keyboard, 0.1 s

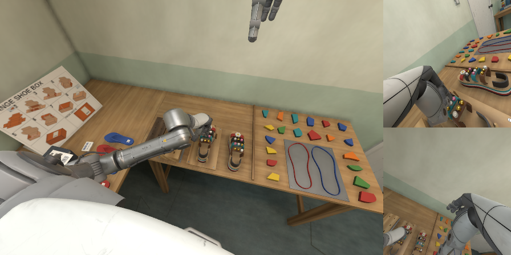R 139 140 399, 0 100 0, 41 0 91, 104, tips 9 -10 133, 25 112 135, 7 113 135, -11 113 131. L 69 627 457, 20 98 5, -70 18 -69, 0, tips 23 -48 87, 19 -51 134, 7 -47 80, -11 -44 71. Base. Head 24 52. Camera 763, 0 79 62, 100 0 0

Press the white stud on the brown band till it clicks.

L> a1 s4 q2
